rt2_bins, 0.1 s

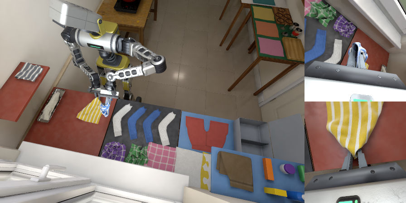R 306 -38 808, 44 2 -90, 11 -99 3, 16. L 463 187 1087, 69 -7 -72, 27 -90 35, 4. Base. Camera 779 552 1980, -43 -9 -90, -24 97 2

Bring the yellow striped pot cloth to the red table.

0 127 128 129 128 128 128 191 137 120 126 126 125 126 255 128 128 128
